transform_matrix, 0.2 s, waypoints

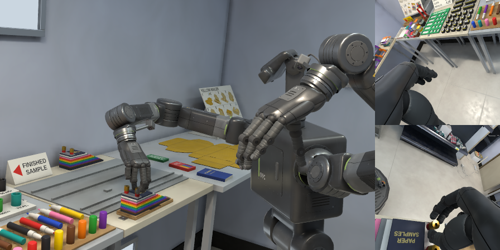R 473 -104 94, -1 0 -100, -32 95 0, 16, tips 14 31 124, 24 62 125, 7 63 125, -10 40 66, -22 39 59. L 381 494 354, 0 0 -100, -100 0 0, 96, tips 15 12 123, 21 -106 124, 4 -106 125, -13 -107 122, -28 -104 102. Base. Camera 788 1195 556, -32 -93 -19, -95 31 10
right matrix: -0.946 -0.323 -0.006 0.473 -0.323 0.946 0.002 -0.104 0.005 0.004 -1.000 0.094; gripper: 0.016; thumb: 0.014 0.031 0.124; index: 0.024 0.062 0.125; middle: 0.007 0.063 0.125; ring: -0.010 0.040 0.066; little: -0.022 0.039 0.059
left matrix: 0.000 -1.000 -0.001 0.381 -1.000 0.000 -0.001 0.494 0.001 0.001 -1.000 0.354; gripper: 0.096; thumb: 0.015 0.012 0.123; index: 0.021 -0.106 0.124; middle: 0.004 -0.106 0.125; ring: -0.013 -0.107 0.122; little: -0.028 -0.104 0.102
base: 0.000 0.000 0.000

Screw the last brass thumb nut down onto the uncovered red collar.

right matrix: -0.698 -0.716 -0.007 0.474 -0.716 0.699 -0.003 -0.102 0.007 0.003 -1.000 0.094; thumb: 0.015 0.032 0.124; index: 0.024 0.063 0.125; middle: 0.007 0.062 0.125; little: -0.021 0.039 0.059
